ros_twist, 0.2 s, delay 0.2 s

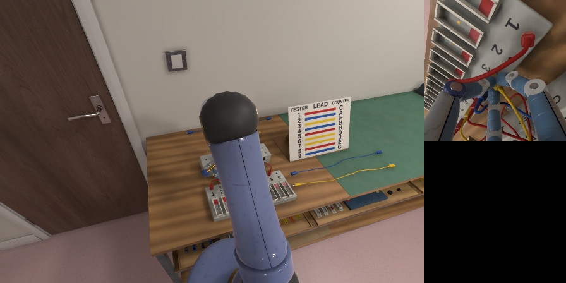R 434 -47 860, -25 -18 -95, 97 0 -25, 6, tips 0 -7 145, 10 3 146, -13 6 147. Base. Head -15 44. Camera 19 130 1509, 70 -19 -69, -26 -97 0

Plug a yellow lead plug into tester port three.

twist: {linear: {x: 0.000, y: 0.000, z: 0.000}, angular: {x: 0.00, y: 0.00, z: 0.00}}
gripper: {position: 0.007}
thumb: {thumb_x: 0.000, thumb_y: 0.004, thumb_z: -0.005}
index: {index_x: -0.006, index_y: -0.003, index_z: -0.006}
middle: {middle_x: 0.004, middle_y: -0.002, middle_z: -0.006}
cmd_vel: {linear: {x: 0.000, y: 0.000}, angular: {z: 0.00}}
head: {pan: 0.00, tilt: 0.00}
